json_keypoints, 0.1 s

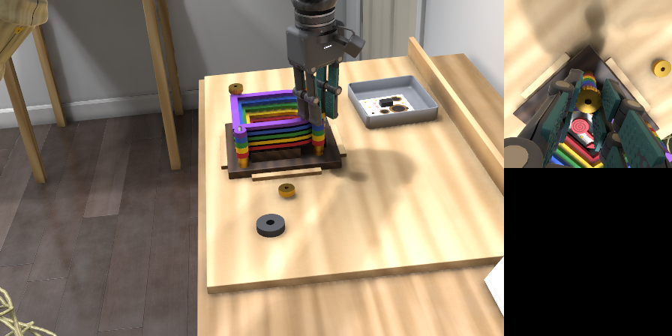R 758 -268 120, 0 0 -100, -98 -19 0, 22. Camera 277 -1131 640, 32 78 -54, 90 -42 -8
{"arm": {"points": [757.6, -268.5, 240.4, 778.7, -264.3, 120.4, 736.9, -272.3, 120.3]}}

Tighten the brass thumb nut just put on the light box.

{"arm": {"points": [757.6, -267.0, 239.0, 773.0, -273.2, 119.0, 741.5, -262.2, 119.0]}}
